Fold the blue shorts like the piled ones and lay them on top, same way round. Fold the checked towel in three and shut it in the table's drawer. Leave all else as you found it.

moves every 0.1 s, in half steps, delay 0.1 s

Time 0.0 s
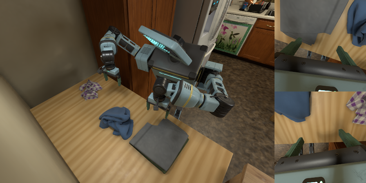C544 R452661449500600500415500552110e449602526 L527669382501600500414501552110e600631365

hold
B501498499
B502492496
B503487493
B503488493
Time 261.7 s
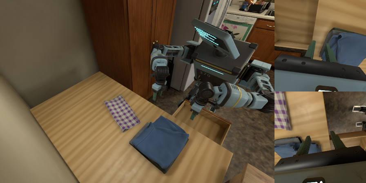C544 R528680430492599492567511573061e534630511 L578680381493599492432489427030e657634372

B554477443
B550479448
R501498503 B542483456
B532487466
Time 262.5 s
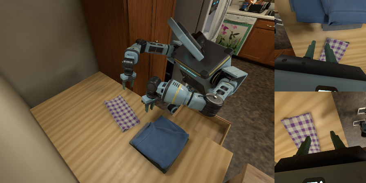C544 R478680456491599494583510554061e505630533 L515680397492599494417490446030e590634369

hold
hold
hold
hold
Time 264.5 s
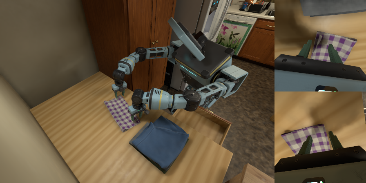C544 R459705455494600496585507551052e505644522 L494705397494600496414492449052e574648389

R500530500 L500534500
R500516500 L500518500
R500506500
hold
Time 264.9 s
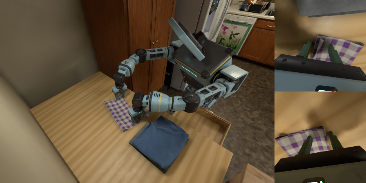C544 R459710455494600496585508551052e504648521 L494711397493600496415492449052e574652389

hold
R500506500500500500497 L500506500500500500497
hold
R498506499499500502497 L498504499499500502497
hold
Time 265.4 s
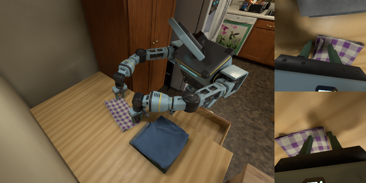C544 R460710455494600496585507551047e504648521 L495711397494600496414493449046e574652389

R498506499499500502497 L498506499500500500497
hold
R496506498500500500497 L496504498500500500497
hold
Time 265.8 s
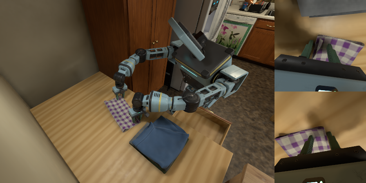C544 R460710455494600496585508551041e504648522 L495711397494600496414493449040e574652389

R496506498499500502497 L496504498499500502497
hold
R498506499499500502497 L498504499502500501497
hold
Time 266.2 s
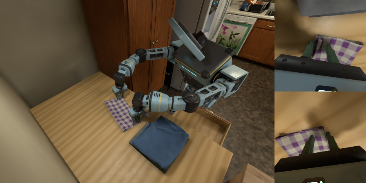C544 R460710455494600496585508552036e504648522 L495711397493600496414492449035e574652389

R498506499500500500497 L498504499500500500497
hold
R497504501500500500497 L500504500500500500497
hold
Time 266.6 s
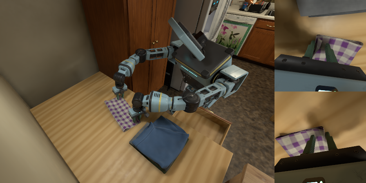C544 R460710455494600496585508552030e504648522 L494711397493600496414492449029e574652389

R497504501502500501497 L500504500500500500497
hold
R500504500500500500497 L500504500501500498497
hold
